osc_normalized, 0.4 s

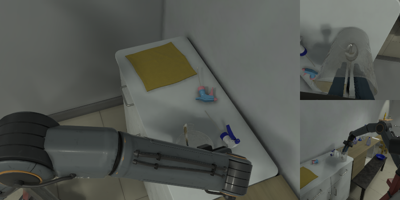R 545 456 95, -42 46 -79, -72 -69 -2, 18. Camera 594 41 869, -27 56 -78, 90 43 0

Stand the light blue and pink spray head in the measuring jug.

[0.087, 0.082, 0.488, 0.026, -0.023, 0.026, 0.71]
